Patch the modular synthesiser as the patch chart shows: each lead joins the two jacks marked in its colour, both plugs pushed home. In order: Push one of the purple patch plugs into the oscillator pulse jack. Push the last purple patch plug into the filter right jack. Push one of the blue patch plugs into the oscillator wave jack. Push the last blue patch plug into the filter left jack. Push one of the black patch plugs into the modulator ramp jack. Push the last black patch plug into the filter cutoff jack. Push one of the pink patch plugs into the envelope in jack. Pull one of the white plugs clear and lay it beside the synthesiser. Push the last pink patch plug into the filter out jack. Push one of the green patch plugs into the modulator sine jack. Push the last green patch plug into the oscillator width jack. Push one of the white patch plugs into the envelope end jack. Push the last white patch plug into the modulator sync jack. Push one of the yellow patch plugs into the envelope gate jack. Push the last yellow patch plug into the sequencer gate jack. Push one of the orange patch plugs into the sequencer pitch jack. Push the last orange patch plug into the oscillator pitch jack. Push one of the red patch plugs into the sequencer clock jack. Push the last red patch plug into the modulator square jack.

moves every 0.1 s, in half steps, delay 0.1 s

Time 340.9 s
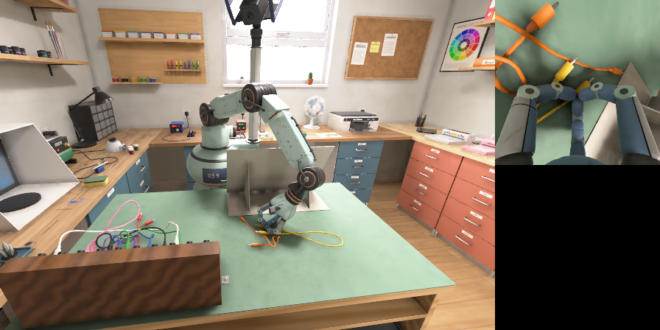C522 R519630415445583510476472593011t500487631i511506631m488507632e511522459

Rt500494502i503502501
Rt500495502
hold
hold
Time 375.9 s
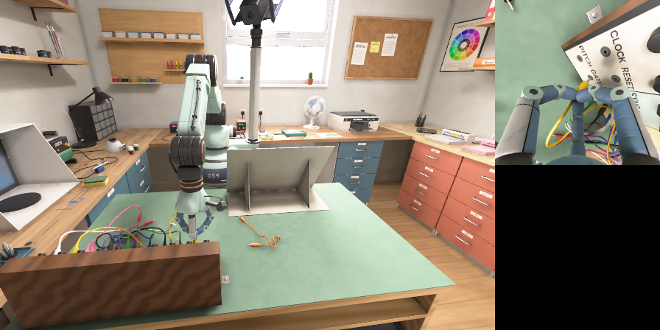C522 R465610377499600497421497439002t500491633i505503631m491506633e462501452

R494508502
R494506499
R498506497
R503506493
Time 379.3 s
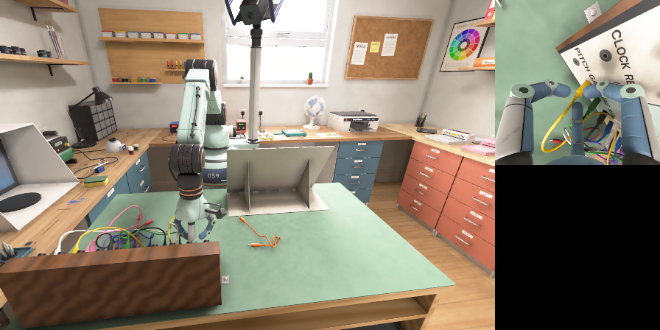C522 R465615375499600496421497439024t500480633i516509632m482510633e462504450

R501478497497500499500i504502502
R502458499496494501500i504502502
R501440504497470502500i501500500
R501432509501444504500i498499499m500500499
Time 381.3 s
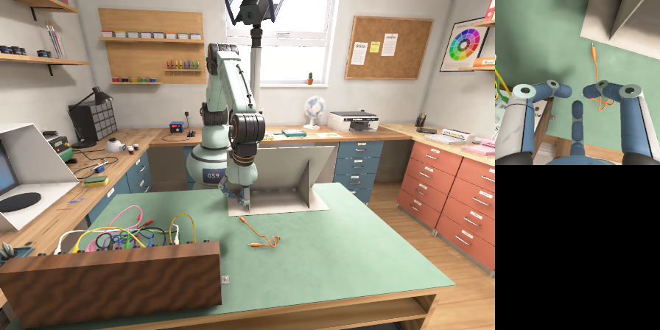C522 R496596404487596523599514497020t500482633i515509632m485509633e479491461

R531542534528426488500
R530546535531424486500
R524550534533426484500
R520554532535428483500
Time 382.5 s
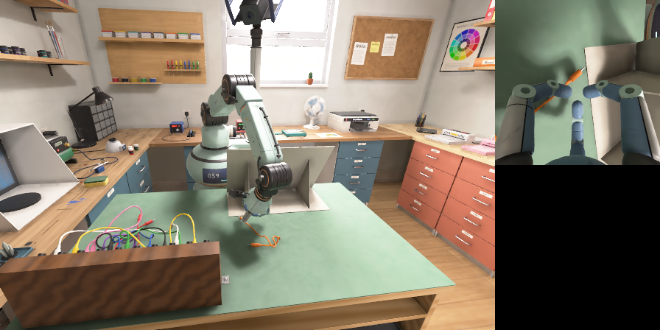C522 R503621420470583547551472581020t500482633i515509632m485509633e493515451

hold
R489510505
R478522510500502500500
R478528510
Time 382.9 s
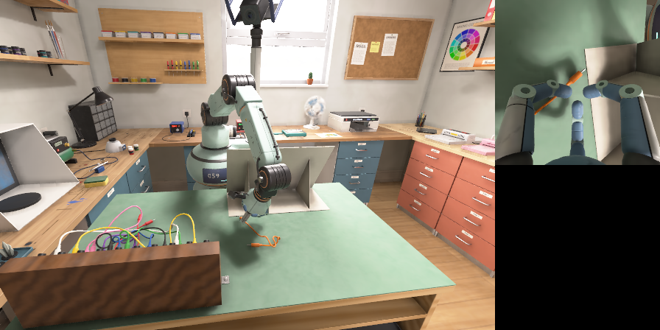C522 R502623421470583547551472581020t500482633i515509632m485509633e492515451

R484526509500502500500
R491522504
R496520501
R498520501
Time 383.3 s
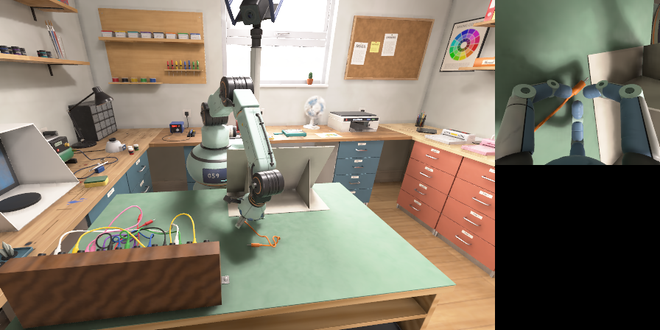C522 R499628422471583548552472581020t500482633i515509632m485509633e491517450

R500518500
R500512500
hold
R501506502500500500500
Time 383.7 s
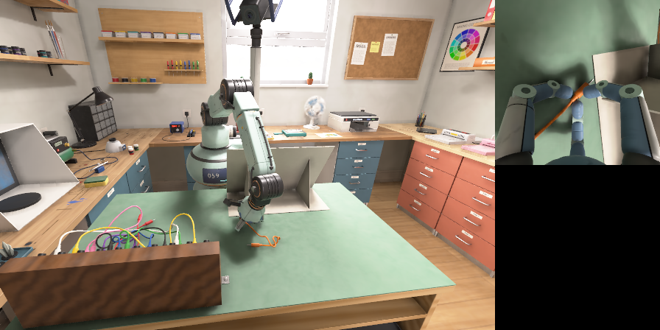C522 R499631422471583547552472581019t500483632i515509632m485509633e491519449

hold
Rt500504501i496497500m504497500
Rt500505501
R501504502i496497500m504497500
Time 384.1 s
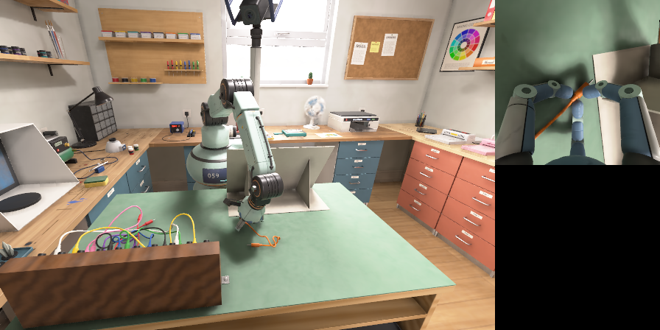C522 R499631422471583547552473581015t500485632i514508633m487508633e491518449

Rt500504500i496498500m504497500
Rt500504500i500501500m504497500
Rt500505500i500501500m500500499
Rt500501499i498499499m502499498
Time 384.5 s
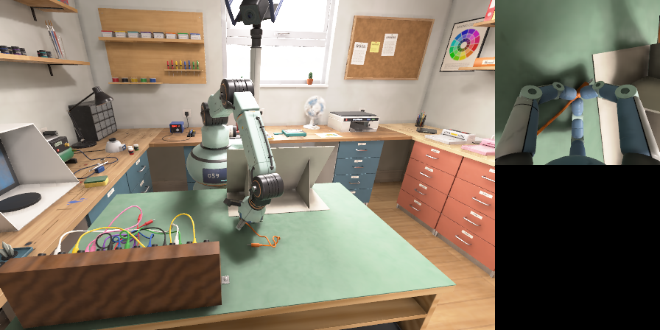C522 R499631422471583547552472581008t500490633i512507633m490506633e491519449

Rt500502497i494497497m504497496
Ri494496496m505496497
Ri494497497
Ri497498499
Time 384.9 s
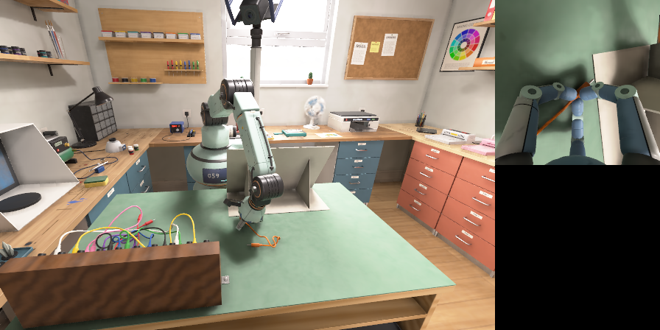C522 R499631422471583547552472581006t500490632i510506631m490506632e491519449

Rt500503498
Ri500499501
hold
hold
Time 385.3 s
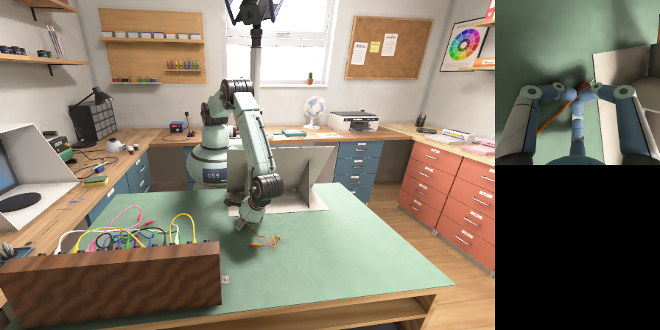C522 R499631422471583547552472581005t500490632i509505630m490506632e491519449

R500486500
R502466499496502501500
R505438494485516503500t500504498i496499499m505497497
R514418488477532509500t500503498i497499499m504497497
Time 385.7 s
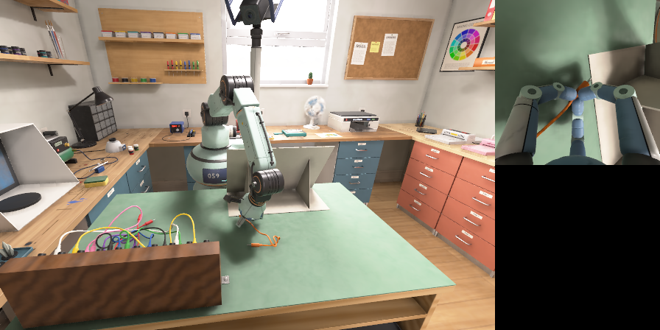C522 R499626422471584546554475580005t500490632i509505631m491506632e491516450

R521406481471542511500
R529404475465546510500t500504497i497498498m505496496
R533400470463550506500i496498498m506496496
R534402469463552503500t500505497i496498498m507495495
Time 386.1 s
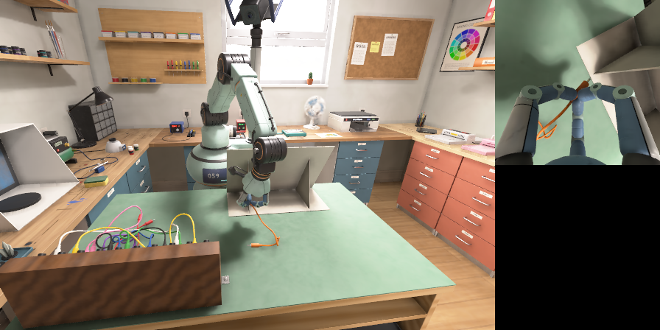C522 R505606417478592532578497562004t500490632i508504630m491506633e489499459

R535404466466554500500
R537406465467554498500m505496496
R538404464467554494500t500504498i499500500m504496497
R538406464469554490500i499499500m505496496
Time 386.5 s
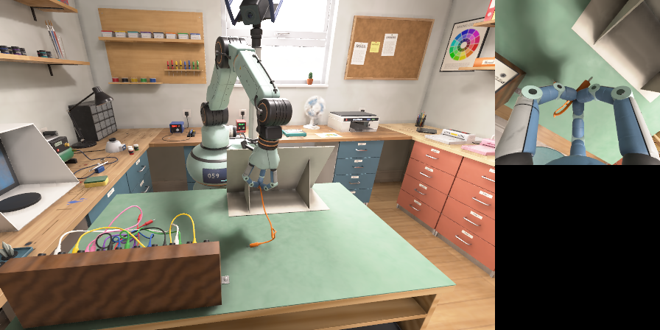C522 R513585409488598513596508526002t500490632i506504629m492506633e486485469

R537406465472556488500
R537408465473556485500
R539406465473554482500
R539408465475554478500t500505497i498499499m506495495
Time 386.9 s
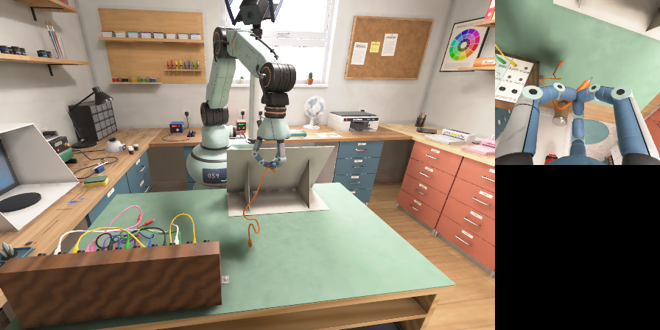C522 R521565401500600494599499483002t500491633i506504630m492506633e483477477

R541418461478556476500i497498499m507495495
R538440459484556477500
R511504470499558484500m507494495
R479568483510562490500t500506496
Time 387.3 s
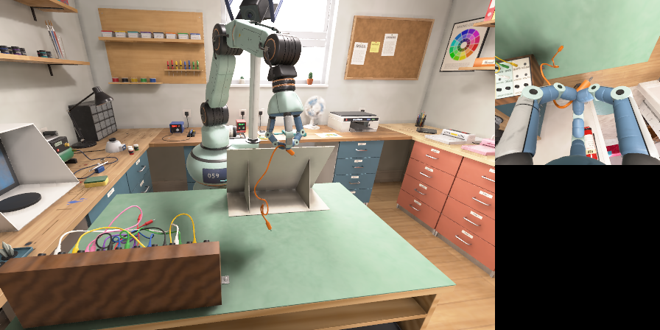C522 R529549393509597478581480445002t500491633i506503630m492506633e482474481

R453596489515566494500
R440590491515568494500
R432582489513570494500
R425576486511572495500
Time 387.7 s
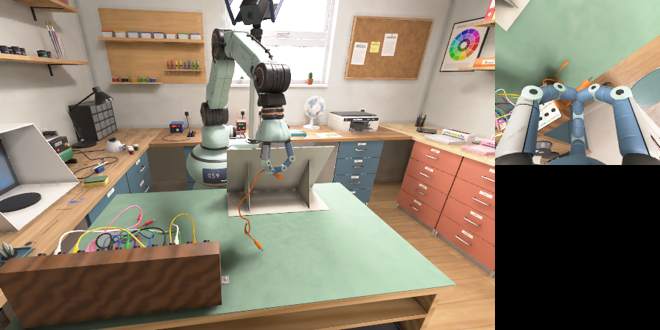C522 R519569390505599486543485411001t500491633i506503630m492506633e482478475

R419570485509572496500
R414562484508574497500
R409556485508576497500
R408554483505576497500
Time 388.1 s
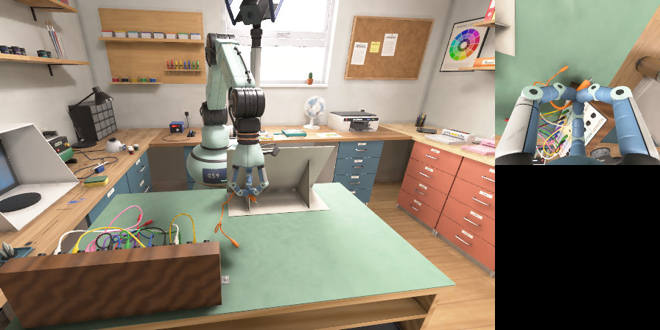C522 R501584387502600491488491401001t500491633i506503630m492506633e477483468

R410556482505574497500
R411562481503576498500
R426568481503570498500
R443568481503560498500
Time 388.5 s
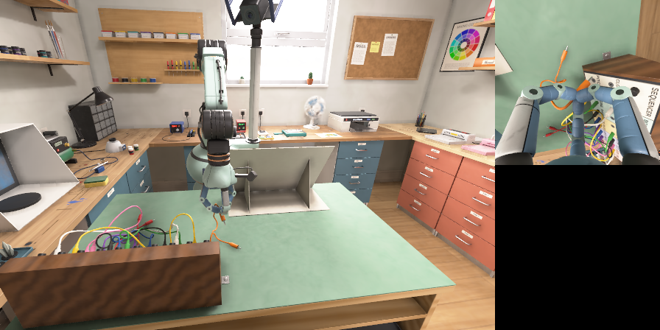C522 R481597383500600494437495423001t500491633i506503630m492506633e470489461

R465558485503536501500
R489544491503512501500
R499524496t500505497i498499499m506495495
Ri499499499
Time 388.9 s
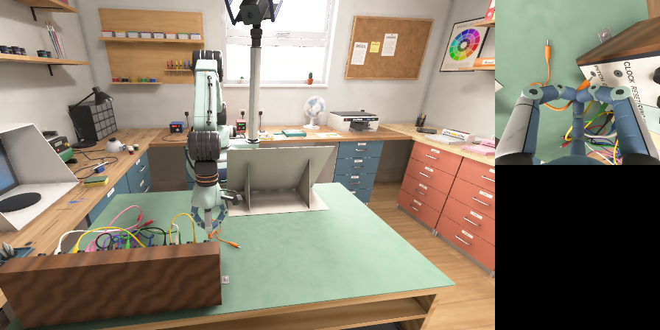C522 R475608380500600497421498439001t500491633i506503630m492506633e467497454

Rm505495496
hold
R502502499
R501510494
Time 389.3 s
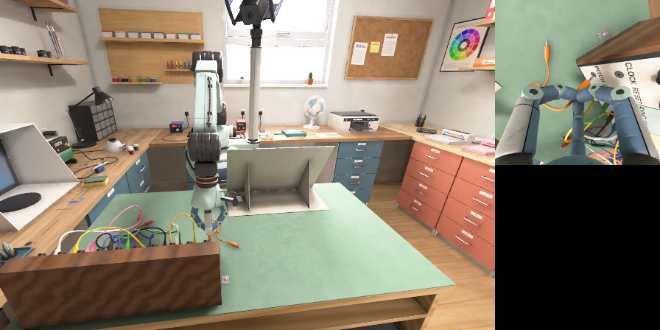C522 R475608380500600496421498439002t500491633i506503630m492506634e467498454

R499516491
R498512494
hold
hold
